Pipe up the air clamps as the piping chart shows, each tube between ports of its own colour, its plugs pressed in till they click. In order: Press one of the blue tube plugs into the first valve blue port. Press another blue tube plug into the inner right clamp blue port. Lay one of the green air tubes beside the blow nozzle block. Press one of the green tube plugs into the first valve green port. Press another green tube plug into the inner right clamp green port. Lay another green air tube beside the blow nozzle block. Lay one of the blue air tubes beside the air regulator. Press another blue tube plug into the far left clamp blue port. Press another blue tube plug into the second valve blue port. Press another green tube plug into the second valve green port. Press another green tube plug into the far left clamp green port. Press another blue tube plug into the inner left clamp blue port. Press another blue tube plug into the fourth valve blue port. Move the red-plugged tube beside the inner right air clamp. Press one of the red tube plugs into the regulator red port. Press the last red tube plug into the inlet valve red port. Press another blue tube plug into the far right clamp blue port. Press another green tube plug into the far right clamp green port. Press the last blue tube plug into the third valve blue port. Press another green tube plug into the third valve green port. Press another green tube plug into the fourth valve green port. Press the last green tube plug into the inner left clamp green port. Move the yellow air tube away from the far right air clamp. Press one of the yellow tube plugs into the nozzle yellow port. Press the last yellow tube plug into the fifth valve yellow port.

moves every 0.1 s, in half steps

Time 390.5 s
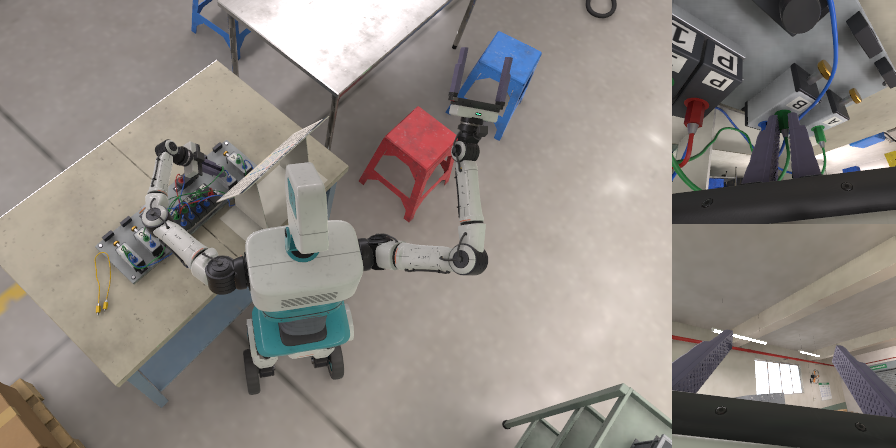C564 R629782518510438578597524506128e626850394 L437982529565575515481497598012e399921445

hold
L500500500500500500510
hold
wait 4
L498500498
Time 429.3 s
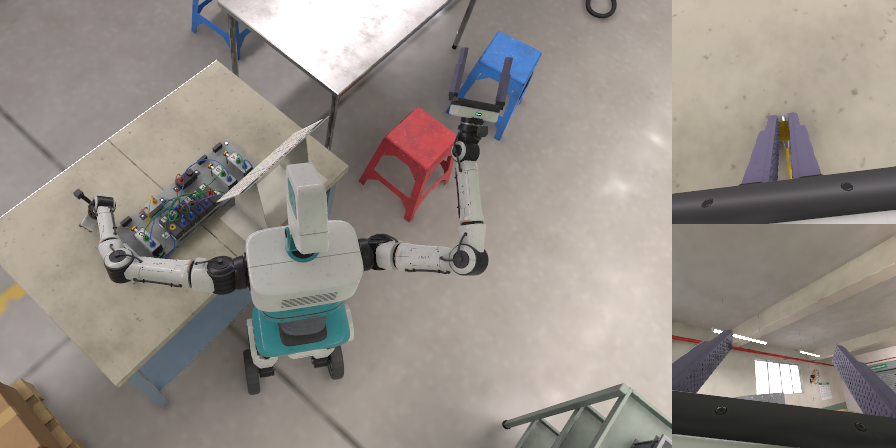C564 R629782517510438578597524506128e626850395 L315998478451586517533500595012e379913403

hold
hold
L500502500500500500500
hold
hold
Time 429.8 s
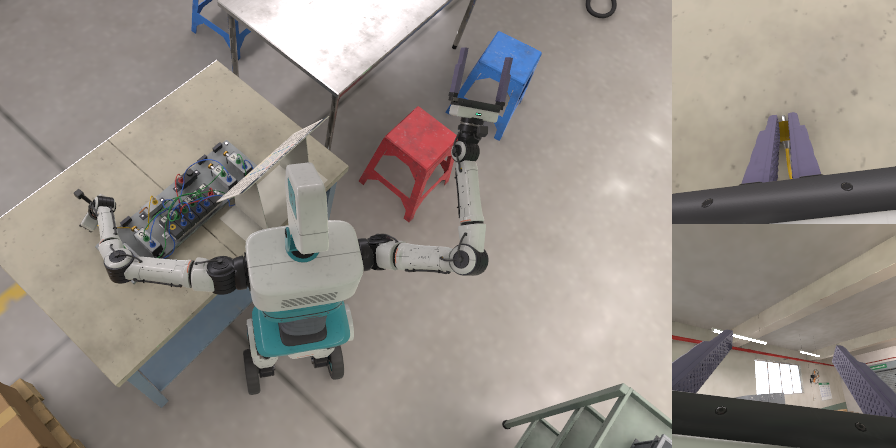C564 R629782517510438578597524506128e626850395 L315998478451585517533500595012e379913403

hold
L500502500500500500516
hold
hold
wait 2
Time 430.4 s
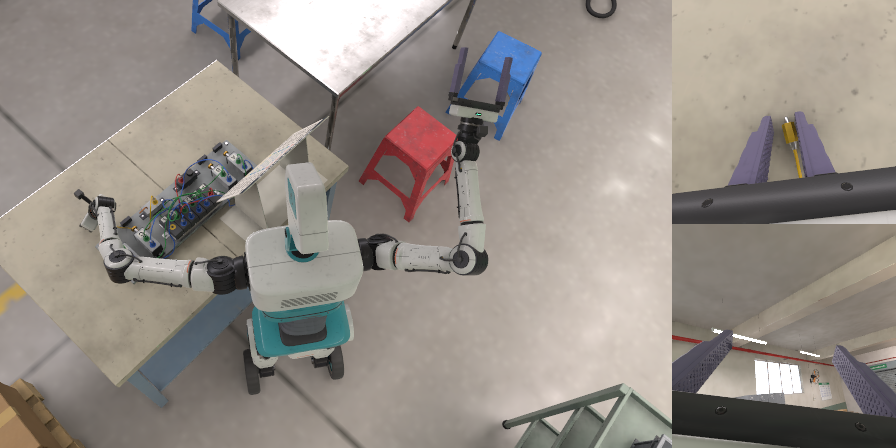C564 R629782518510438578597524506128e626850395 L315998478451585517533500595028e379913403

hold
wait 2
L500498500500500504500
L504496498504498516500
L507496495507498525500
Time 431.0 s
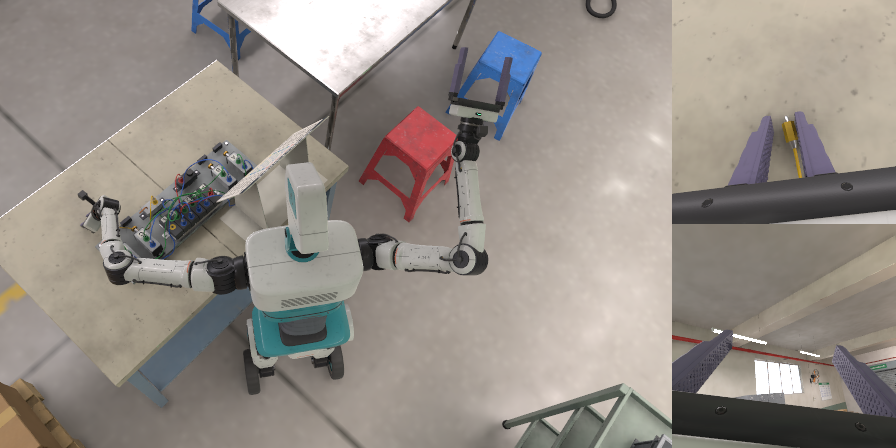C564 R629782518510438578597524506128e626850395 L316997478444581518532501595028e379913402

L509498495510498529500
L511500495511498527500
L509500495509498527500
L508502497507498521500
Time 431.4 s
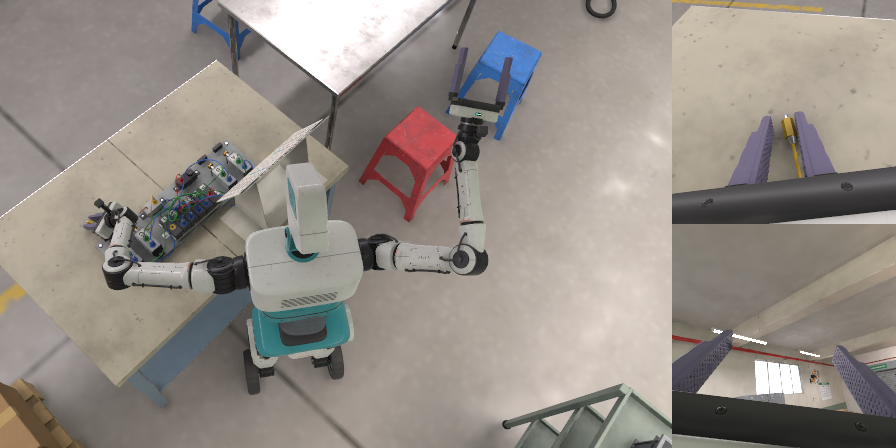C564 R629782517510438578597524506128e626850395 L318997476429567523531500595028e378913398

L504506501503500512500
hold
L500506500
L500506500500500498500
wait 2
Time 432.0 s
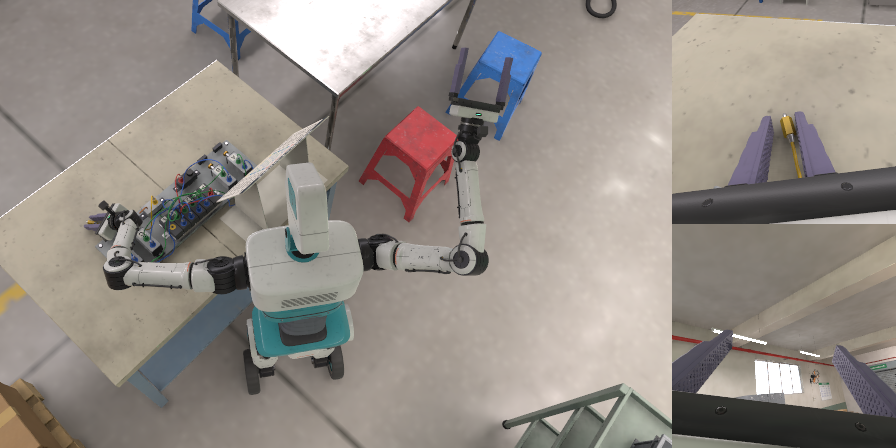C564 R629783517510438578597524506128e626850395 L318997476427564524531500595028e379914398

L508502503
L515500504
L513502504
L504506503
